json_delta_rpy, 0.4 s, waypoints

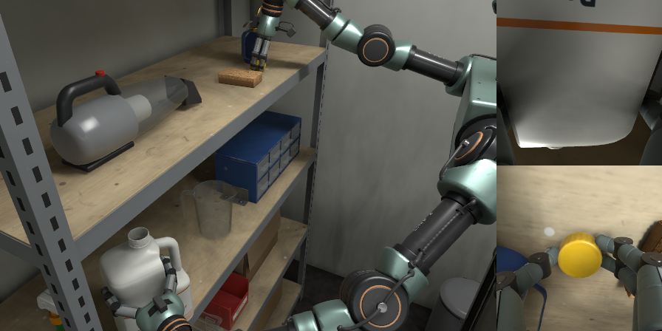R 693 -80 1397, 20 4 -98, -25 97 -1, 37, tips 0 -28 145, 12 24 146, -12 28 146. L 658 568 1122, 92 -40 1, 40 92 0, 105, tips 0 61 145, 12 -61 147, -12 -62 147. Camera 188 951 1741, 40 -75 -52, -88 -47 0

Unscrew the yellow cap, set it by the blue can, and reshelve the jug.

{"right": {"position": {"x": -1.4, "y": 0.1, "z": 0.9}, "rotation": {"roll": -0.1, "pitch": 0.2, "yaw": 0.0}, "grip": 0.17, "thumb": {"thumb_x": 0.0, "thumb_y": 22.5, "thumb_z": -7.2}, "index": {"index_x": 0.0, "index_y": -15.1, "index_z": -5.0}, "middle": {"middle_x": 0.0, "middle_y": -20.0, "middle_z": -6.0}}, "left": {"position": {"x": -1.7, "y": -0.2, "z": 1.0}, "rotation": {"roll": 0.0, "pitch": 0.1, "yaw": 0.0}, "grip": 0.72, "thumb": {"thumb_x": 0.0, "thumb_y": -33.7, "thumb_z": -0.3}, "index": {"index_x": 0.0, "index_y": 29.8, "index_z": 0.2}, "middle": {"middle_x": 0.0, "middle_y": 28.1, "middle_z": 1.0}}}
